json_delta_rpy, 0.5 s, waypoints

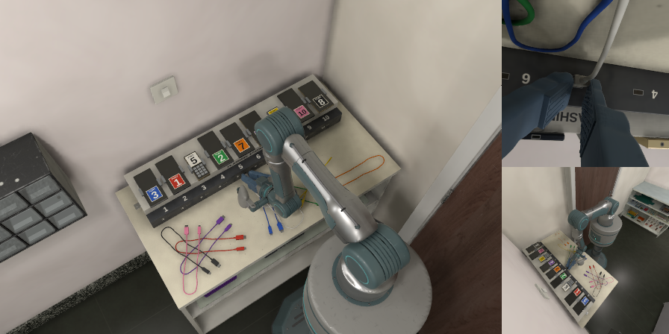R 589 41 845, 87 13 -48, -6 99 15, 14. Base. Camera -120 429 2403, 42 -24 -88, -55 -84 -3

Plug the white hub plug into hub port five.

{"arm": {"position": {"x": 20.6, "y": 0.9, "z": 1.6}, "rotation": {"roll": -1.5, "pitch": -1.4, "yaw": 0.1}, "grip": 0.00}, "base": {"forward": 0.2, "left": -0.2, "turn_left": 0.0}}
